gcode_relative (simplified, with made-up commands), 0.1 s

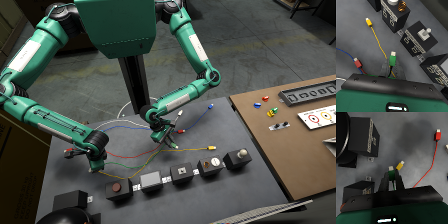R 636 -257 95, 10 -38 -92, -97 -25 0, 17. L 610 118 97, 40 38 -83, 69 -73 0, 17. Base. Camera 921 24 831, -56 14 -82, 25 97 -1

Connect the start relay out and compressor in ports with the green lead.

T1 G91 G1 X1.5 Y-6.3 Z-0.7 A0.1 B0.1 C4.1 S0.4
T2 G91 G1 X2.5 Y-18.3 Z-0.6 A0.1 B0.1 C-2.4 S0.0
